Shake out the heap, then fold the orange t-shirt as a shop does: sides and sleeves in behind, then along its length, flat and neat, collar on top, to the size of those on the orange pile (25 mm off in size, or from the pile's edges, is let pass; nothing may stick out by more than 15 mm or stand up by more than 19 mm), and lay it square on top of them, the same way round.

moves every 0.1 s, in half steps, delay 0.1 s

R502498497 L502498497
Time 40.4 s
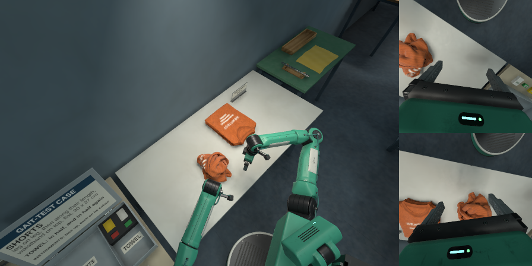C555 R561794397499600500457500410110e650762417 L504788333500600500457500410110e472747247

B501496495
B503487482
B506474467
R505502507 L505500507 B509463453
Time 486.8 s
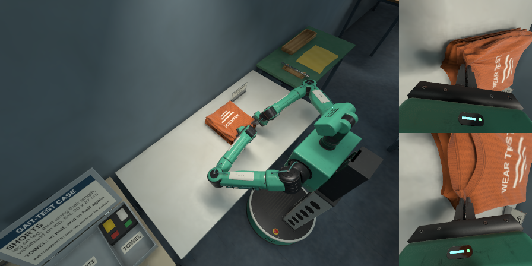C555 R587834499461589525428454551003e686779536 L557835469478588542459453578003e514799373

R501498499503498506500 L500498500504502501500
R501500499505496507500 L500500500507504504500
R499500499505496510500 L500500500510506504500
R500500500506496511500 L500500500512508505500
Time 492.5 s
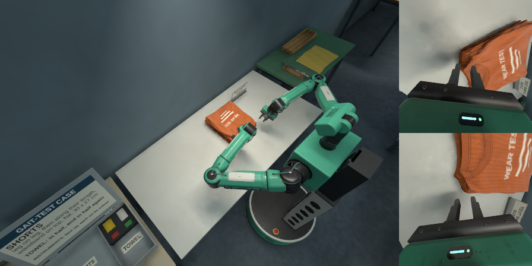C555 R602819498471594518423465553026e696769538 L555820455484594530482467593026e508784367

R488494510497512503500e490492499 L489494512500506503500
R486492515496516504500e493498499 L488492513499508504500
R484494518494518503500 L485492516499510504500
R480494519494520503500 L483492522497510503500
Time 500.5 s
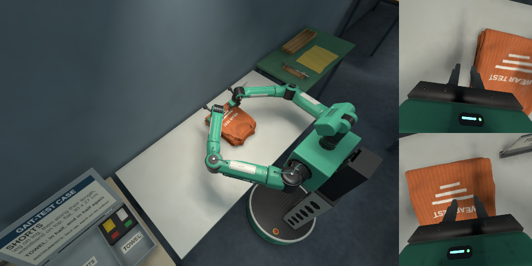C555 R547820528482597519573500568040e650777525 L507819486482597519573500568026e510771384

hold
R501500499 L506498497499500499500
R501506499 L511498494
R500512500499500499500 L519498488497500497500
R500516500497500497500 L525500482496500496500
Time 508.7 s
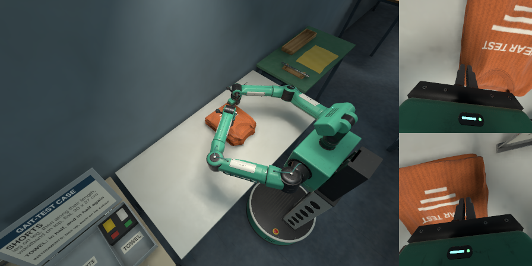C555 R554828537494600507573500568005e650778525 L533827483497600503573500568005e513776391

R542504514 L474522544
R523520508 L483530525
R507536501 L493538507
R501540496 L500538500
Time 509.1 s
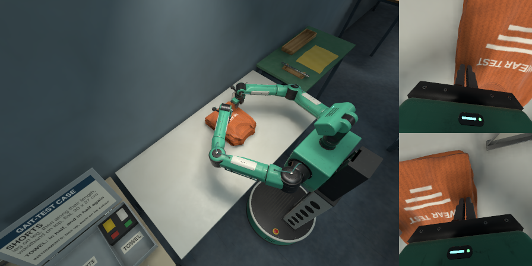C555 R559833539494600506573500568005e656781527 L529834489497600503573500568005e516779396

R500530497 L503532497
R501518499 L503518497501500501500
R504510498 L501508499
hold
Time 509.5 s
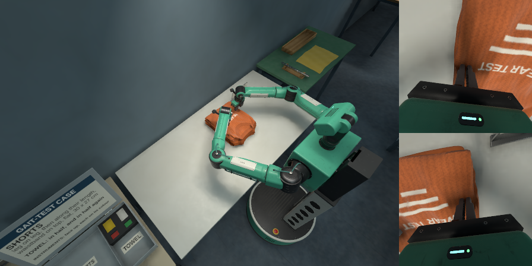C555 R559837539494600506573500568005e656783526 L529839489496600504573500568005e516781396

hold
R501490499 L501490499
R501478499 L501478499
R501460499 L501458499
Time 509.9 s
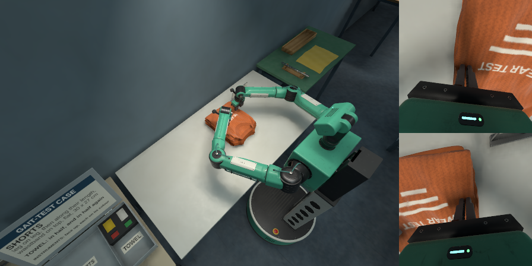C555 R559835539494600506573500568005e656782527 L529837489496600504573500568005e516780396

R504448496 L504446496e496470502
R519460479499500501500 L518462484
R537484463 L531486469
R550496451 L541496459
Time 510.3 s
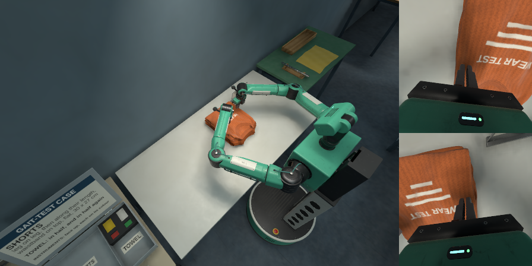C555 R563828535493600506573501568005e660780529 L532830485496600504573500568005e514776393

R554494444 L546496456
R552496447 L545498457
R543504456 L535504465
R526522472 L522522479
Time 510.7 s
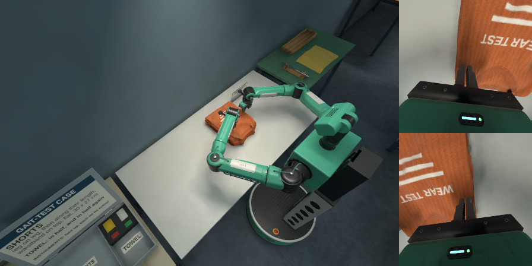C555 R574828524493600506573501568005e670782532 L541830477496600504573500568005e512777388

R509538490 L507538493
R500540497 L501540499
R499532499 L500532500
R501518499 L501520499
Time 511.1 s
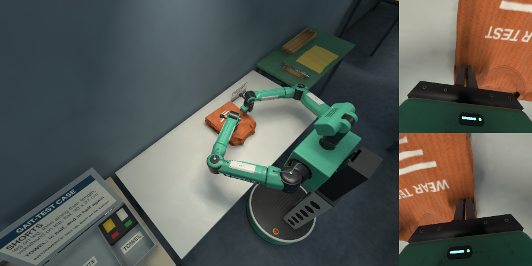C555 R574836523494600506573501568005e671786532 L542838476496600504573500568005e513781387

R503508497 L503508497
L501502499
R501498499
R500490500 L501490499
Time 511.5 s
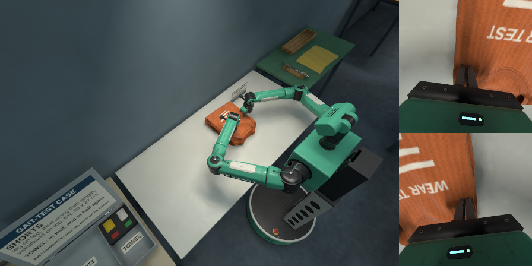C555 R575837522494600506573501568005e671786531 L542839476496600504573500568005e513782387

R501478499 L501478499
R501458499 L501458499
R503446497 L503446497
R518462481 L509460490
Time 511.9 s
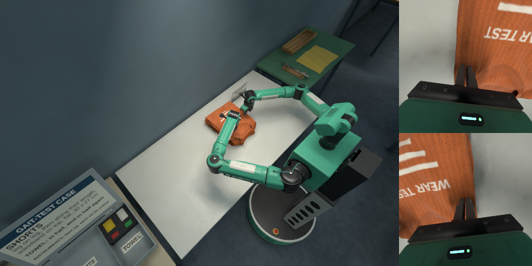C555 R575830522494600506573501568005e671783532 L542832476496600504573500568005e512779387

R531484463 L516484482
R540494453 L520496478
R546496447 L524496476
R543498447 L523498478
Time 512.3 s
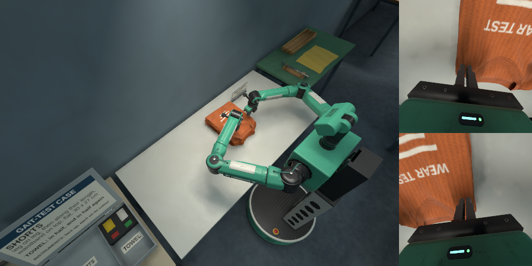C555 R583828513493600506573501568005e676783533 L546829471496600504573500568005e512778385

R536504457 L519504479
R520522475 L511522488
R508538491 L504538496
R501540499 L500540500
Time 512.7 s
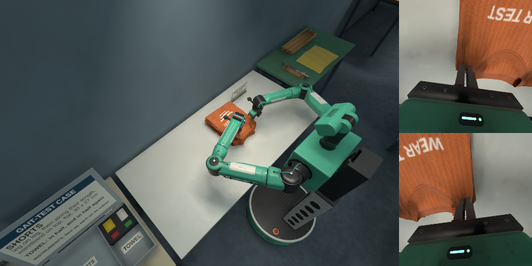C555 R588832507494600506573500568005e679786533 L549834469496600504573500568005e512781384

R500532500 L500532500
R501520499 L501520499
R503510497 L503510497
hold
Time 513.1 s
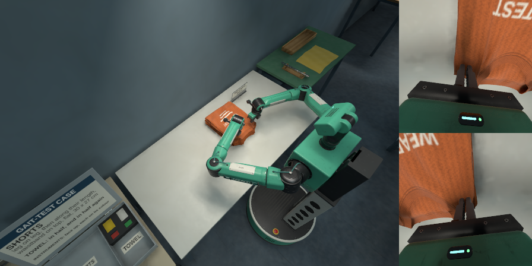C555 R588838507494600506573501568005e680789533 L549839469496600504573500568005e512783383

L501498499
R501490499 L501490499
R501478499 L501478499
R500458500 L501458499
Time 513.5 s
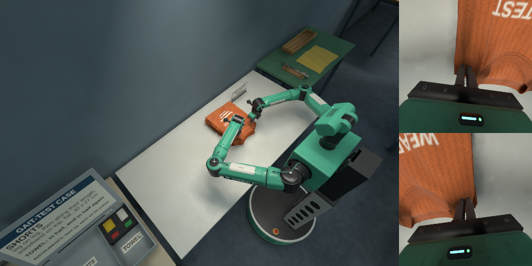C555 R588836507494600506573501568005e679788533 L549837469496600504573500568005e512782384

R500446500 L501446499
R501462499 L501462499
hold
hold
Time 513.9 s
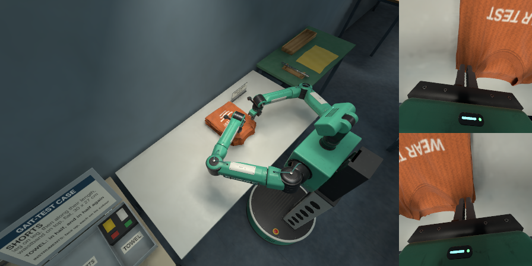C555 R588828507494600506573501568005e679785534 L549830469496600504573500568005e511779384

hold
R500496494 L498494493
R498492487 L495488487
R494488480 L489482479e491486478
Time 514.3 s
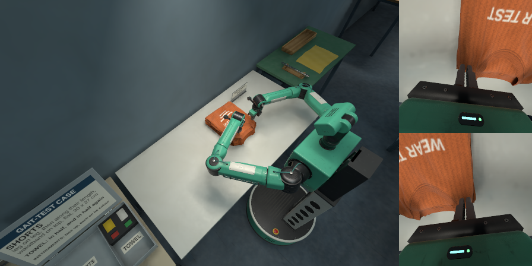C555 R587828506494600506573501568005e678784534 L548829468496600504573500568005e511778383

R492488476503502500500 L486478471501500499525
R493490475 L481478464
R493494475 L480478460
R495496476 L478478458
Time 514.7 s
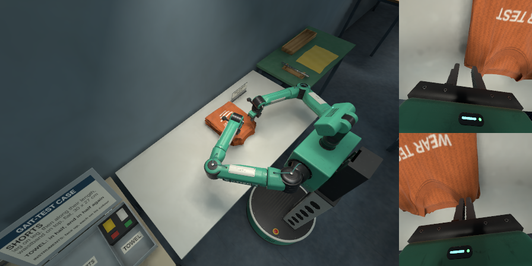C555 R585826501494600507574500567005e674784533 L544824460497600504573499568030e508775374

R496496478 L480480457
R498496482 L478484458
R499496486 L481488464
R500498492 L487492472
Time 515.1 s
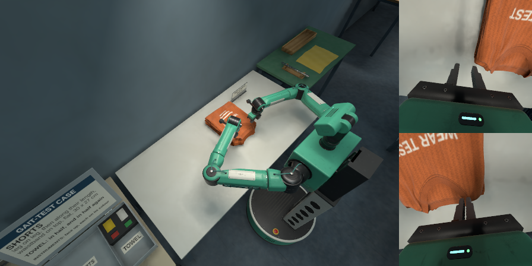C555 R584826497494600507574500567005e672784532 L539821452497600504573499568030e506774364

R500498494 L492496482
L497498492
hold
hold
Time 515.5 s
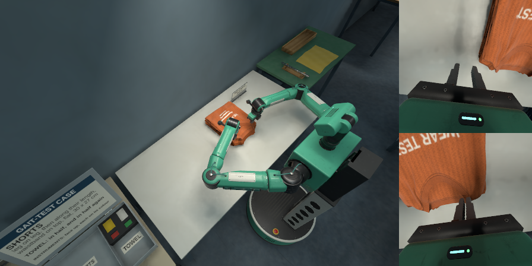C555 R584826496494600507574500567005e671784532 L538821450497600504573499568030e506774362

hold
R503512497499498499500 L501498499
R505526494
R507532493
R507534493
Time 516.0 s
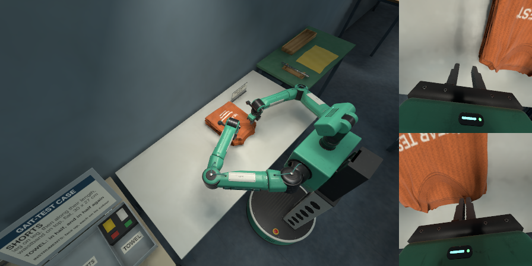C555 R585830496495600506573500568005e672787532 L538821449497600504573499568030e506773362

R510532493
R512530492
R510524493
R510518493
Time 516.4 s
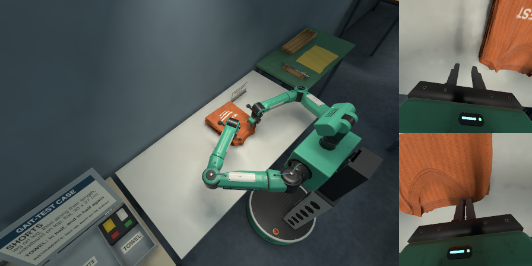C555 R586837494495600506573500568005e673790531 L538821449497600504573499568030e506773362

hold
R503500497
hold
hold
R503488500
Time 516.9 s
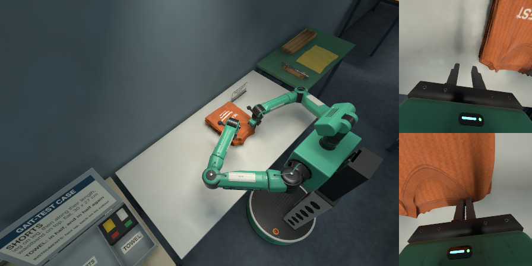C555 R587839494495600506573500568005e673791531 L538821449497600504573499568030e506773362

R503476500
R506464500
R508458500
R506472500
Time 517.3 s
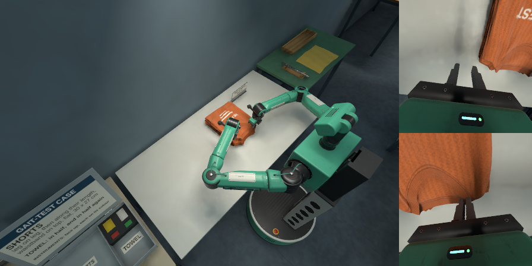C555 R588833494495600506573500568005e674788532 L538821450497600504573499568030e506773362

R503490500
hold
hold
R506492500499500501540 L503494494500500500540
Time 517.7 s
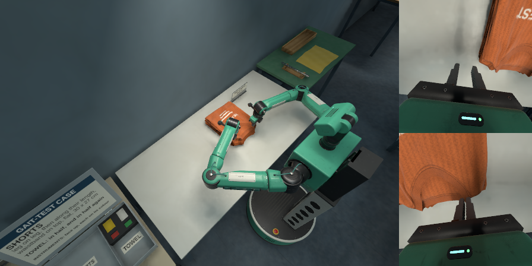C555 R588831494495600506573500568005e674787532 L538821450497600504573499568030e506773362

R510486504499500501540 L502490489500502500540
R516476506501500501540 L502484483501502501537
R522468509501500501540 L502478477
R530460514500500500528 L502474472
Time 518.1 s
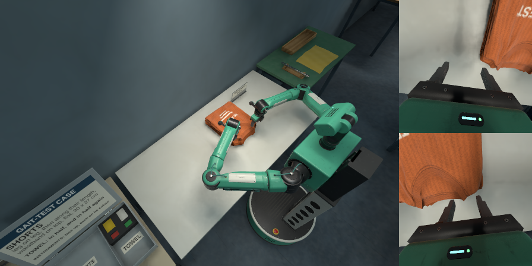C555 R591826495494600506573500568073e677785533 L538818446497600505574499567080e506772358

R536458517 L503474470
R541458521 L500474470499498501500
R546460524501500501500 L502474472500500503500
R552462526 L500476473503500503500
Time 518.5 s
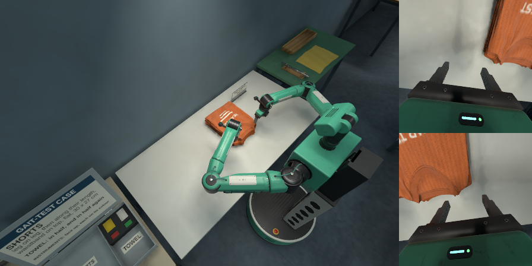C555 R600817500493600507573500568080e686781536 L538812440496600505574500568080e505770353

R556466527501500501500 L502480474503500503500
R556468527503500503500 L500482476503500503500
R558472529 L501484479504500504500
R556478527501500501500 L501486482504500504500
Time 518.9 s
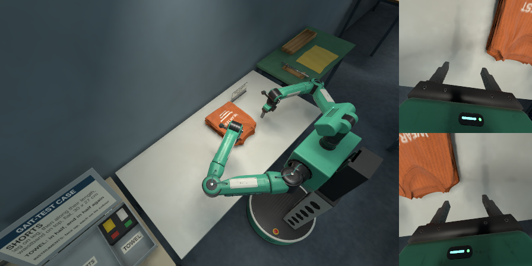C555 R612810506491599508573501568080e700777537 L537809435493599508574500568080e506768346

R552482526501500501500 L502488486503500503500
R548486522 L501492487502500504500
R540490518501500501500 L501494490
R530494514 L500496494501500501500
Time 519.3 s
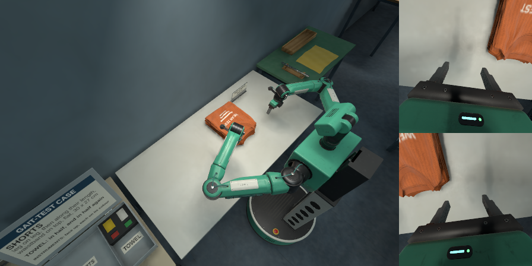C555 R622807511490599509573501568080e713775536 L538807432491599510574500568080e506767344

R519496509 L501498496
R509498502
hold
R501498499
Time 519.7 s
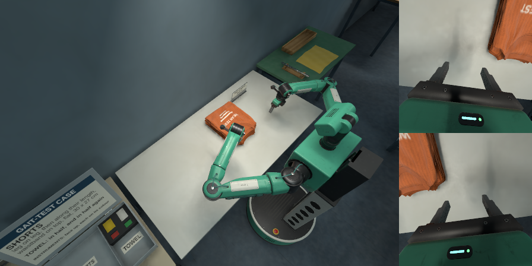C555 R625807513490599510573501568080e716775536 L537807432490599510574500568080e506767343

hold
hold
hold
hold
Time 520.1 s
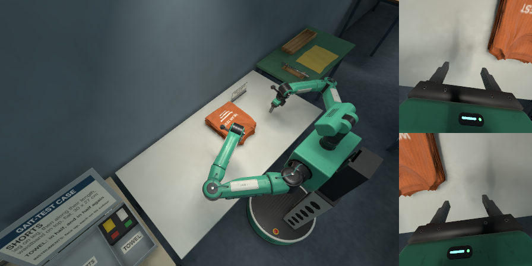C555 R625807513490599510573501568080e716774536 L537807432490599510574500568080e506767343

hold
hold
hold
hold
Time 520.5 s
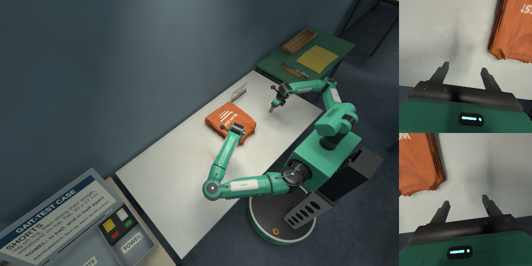C555 R625807513490599510573501568080e716774536 L537807432490599510574500568080e506767343

done
